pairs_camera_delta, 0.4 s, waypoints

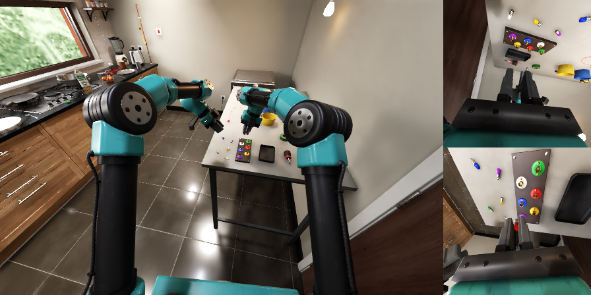R 130 -90 827, -25 72 64, 96 25 9, 9. L -11 -97 772, 65 61 46, 8 -65 76, 17. Camera 615, 0 -75 -66

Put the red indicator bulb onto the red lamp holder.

R: position x=+16 y=+29 z=+31 rotation rx=+1.4 ry=-1.9 rz=-15.8 grip=-1 | L: position x=-33 y=+0 z=-19 rotation rx=+0.5 ry=-4.8 rz=+5.3
